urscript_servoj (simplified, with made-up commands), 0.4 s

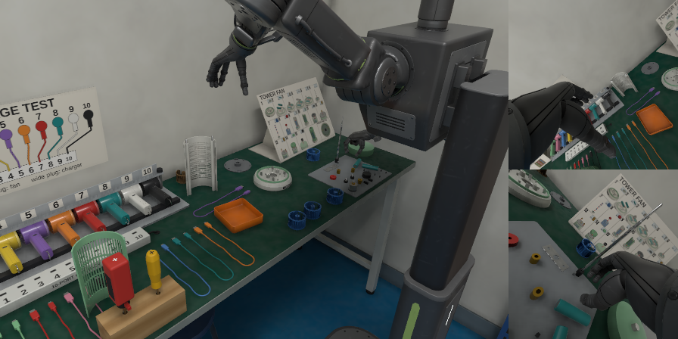R joints -6 34 9 73 72 -37 -51, 447 -448 861, 16 3 -99, 97 20 16, 29, tips 13 19 105, 20 60 105, 5 60 105, -8 34 55, -18 33 50. L joints -6 123 15 138 83 -51 68, 415 254 1286, 0 0 -100, -100 0 0, 81, tips 13 10 103, 18 -89 104, 3 -90 105, -11 -90 102, -24 -88 86. Torso joints 915. Base. Camera -315 904 1582, 62 -62 -48, -70 -71 2
right: servoj([-0.1120, 0.5968, 0.1549, 1.2664, 1.2498, -0.6530, -0.8849])
right: rq_move(164)
right: set_thumb([0.013, 0.019, 0.105])
right: set_index([0.020, 0.060, 0.105])
right: set_middle([0.005, 0.060, 0.105])
right: set_ring([-0.008, 0.034, 0.055])
right: set_little([-0.018, 0.033, 0.050])
left: servoj([-0.0987, 2.1538, 0.2599, 2.4134, 1.4404, -0.8857, 1.1843])
left: rq_move(0)
left: set_thumb([0.013, 0.010, 0.103])
left: set_index([0.018, -0.089, 0.104])
left: set_middle([0.003, -0.090, 0.105])
left: set_ring([-0.011, -0.090, 0.102])
left: set_little([-0.024, -0.088, 0.086])
set_torso([0.915])
set_base([0.000, 0.000, 0.0000])

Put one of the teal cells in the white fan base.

right: servoj([-0.1374, 0.6294, 0.1788, 1.2733, 1.3269, -0.6951, -0.9586])
right: set_little([-0.018, 0.033, 0.049])
set_base([0.000, 0.000, -0.0001])
